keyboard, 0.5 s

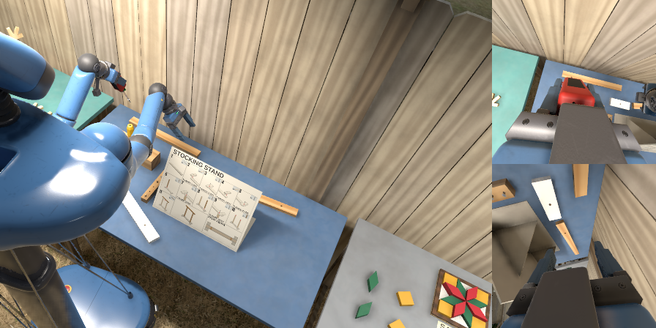R -65 1327 1234, 58 80 -16, 41 -11 91, 77. L -371 1173 1341, 28 78 57, 91 -3 -41, 46. Base. Camera 1544, 12 77 63, 99 -15 0

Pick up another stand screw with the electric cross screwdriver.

R> f45 L> d1 f44 x10
